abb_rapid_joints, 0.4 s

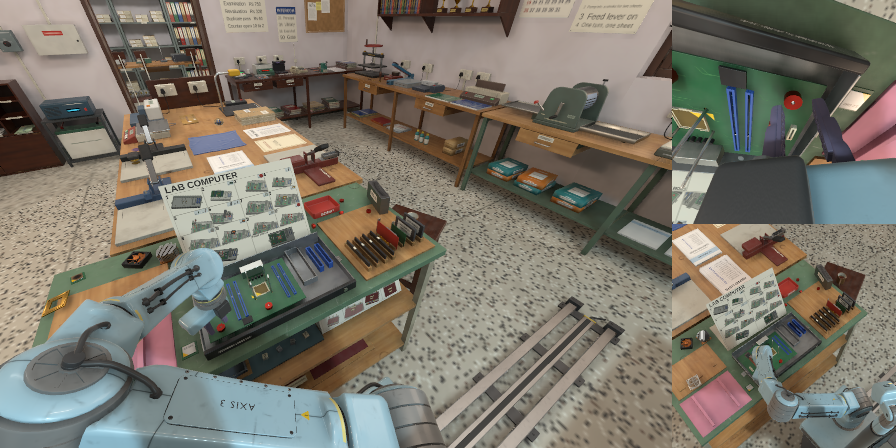R joints -68 59 -70 111 45 73 103, 498 187 49, 1 -1 -100, -43 90 -1, 29. Torso joints 445. Base. Camera 13 139 665, 67 -41 -62, -52 -85 0
MoveAbsJ [-67.9,58.6,-70.0,111.5,44.7,72.6,102.7], vmax, fine, tool0;
g_MoveTo 28.8;
Set_torso [444.9];
Set_base [0.0,0.0,0.0];

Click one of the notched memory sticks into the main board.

MoveAbsJ [-68.8,51.3,-73.7,109.8,34.6,76.1,101.9], vmax, fine, tool0;
g_MoveTo 14.7;
Set_base [0.0,0.1,0.0];
